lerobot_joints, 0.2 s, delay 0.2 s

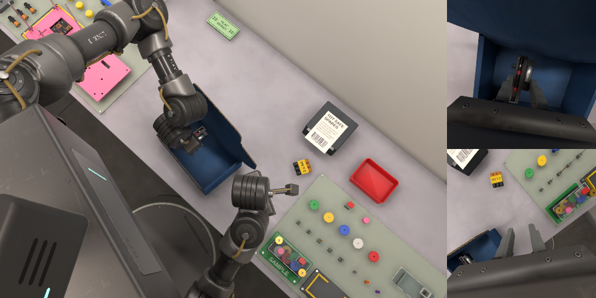R joints 5 -5 -27 116 -26 -114 -116, 405 -78 178, 23 -5 -97, -25 -97 -1, 30. L joints 59 26 -114 114 -65 -53 1, 342 191 67, 22 3 -97, 11 -99 -1, 33. Torso joints 932. Base. Camera 242 -151 1222, 14 22 -97, 84 -55 -1
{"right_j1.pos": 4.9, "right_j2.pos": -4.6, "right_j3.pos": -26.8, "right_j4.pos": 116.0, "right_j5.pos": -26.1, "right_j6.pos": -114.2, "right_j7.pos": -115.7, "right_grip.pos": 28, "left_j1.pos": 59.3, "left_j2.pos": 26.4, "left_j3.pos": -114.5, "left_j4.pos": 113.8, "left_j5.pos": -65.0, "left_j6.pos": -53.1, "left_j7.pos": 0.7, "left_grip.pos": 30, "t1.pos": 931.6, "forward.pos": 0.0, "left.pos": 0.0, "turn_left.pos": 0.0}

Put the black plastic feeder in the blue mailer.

{"right_j1.pos": 4.9, "right_j2.pos": -4.6, "right_j3.pos": -26.8, "right_j4.pos": 116.0, "right_j5.pos": -26.1, "right_j6.pos": -114.2, "right_j7.pos": -115.7, "right_grip.pos": 28, "left_j1.pos": 54.0, "left_j2.pos": 27.8, "left_j3.pos": -115.5, "left_j4.pos": 105.2, "left_j5.pos": -49.7, "left_j6.pos": -53.9, "left_j7.pos": -16.1, "left_grip.pos": 25, "t1.pos": 931.7, "forward.pos": 0.0, "left.pos": 0.0, "turn_left.pos": 0.0}
